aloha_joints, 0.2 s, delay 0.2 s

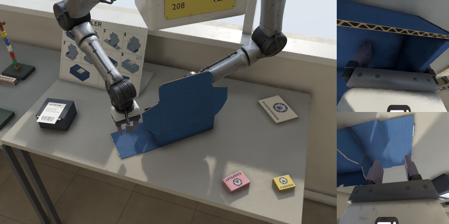R joints -56 18 -13 117 -2 -59 16, 0 -237 862, 0 0 -100, 12 -99 0, 54. L joints -14 21 -82 95 -11 -81 92, -36 62 804, -3 14 -99, -11 98 14, 94. Torso joints 594. Base. Camera 896 -341 1778, -70 21 -69, 30 95 -2
[-0.251, 0.364, -1.434, 1.654, -0.194, -1.412, 1.609, 1.00, -0.984, 0.310, -0.235, 2.049, -0.029, -1.033, 0.283, 0.57, 0.594, 0.000, 0.000, 0.000]

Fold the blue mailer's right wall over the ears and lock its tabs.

[-0.249, 0.349, -1.431, 1.620, -0.193, -1.390, 1.610, 1.00, -0.917, 0.426, -0.176, 1.874, 0.146, -0.898, 0.239, 0.00, 0.594, 0.000, 0.000, 0.000]
